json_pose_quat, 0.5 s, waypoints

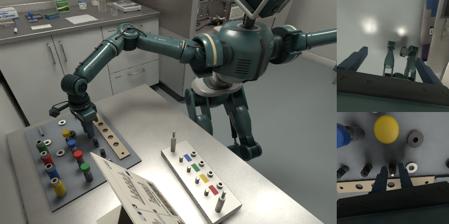R 143 -729 37, 0 0 -100, -90 -44 0, 26. L 377 177 289, 0 0 -100, 0 -100 0, 110. Base. Camera 775 -654 606, -72 28 -63, 35 94 3
{"right": {"position": [0.143, -0.729, 0.037], "rotation": [0.001, -0.849, 0.529, 0.003], "gripper": 0.026}, "left": {"position": [0.377, 0.177, 0.289], "rotation": [0.000, 1.000, 0.000, 0.001], "gripper": 0.110}, "base": [0.000, 0.000, 0.000]}

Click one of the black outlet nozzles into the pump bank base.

{"right": {"gripper": 0.002}}
